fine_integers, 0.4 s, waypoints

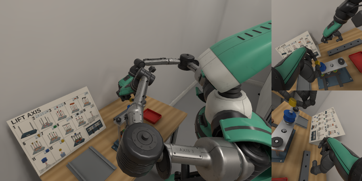R 539 -225 964, 0 -1 -100, 71 70 -1, 31, tips 16 15 107, 16 79 108, 6 43 74, -10 40 66, -22 39 59. L 463 -77 1038, -5 -16 -99, -96 29 0, 5, tips 18 -33 106, 18 -60 108, 6 -45 63, -10 -42 56, -22 -42 51. Base. Camera 273 554 1498, 22 -83 -51, -97 -26 1
53911,-22508,96407,12054,28930,-199,3061,1575,1537,10706,1612,7855,10756,622,4341,7398,-1013,4007,6573,-2167,3913,5918,46316,-7654,103787,17921,-24051,1556,489,1788,-3256,10616,1801,-6015,10801,618,-4475,6281,-1011,-4232,5608,-2174,-4151,5124,0,0,0

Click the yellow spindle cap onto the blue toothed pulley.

53935,-22514,96396,12057,28934,-199,3062,1567,1515,10694,1622,7880,10746,624,4354,7375,-1020,4010,6581,-2103,3910,5903,46303,-7640,103383,17960,-24054,1595,0,1834,-3920,10247,1910,-5252,10420,619,-4477,6273,-1060,-4188,5647,-2102,-4063,5202,3,1,0
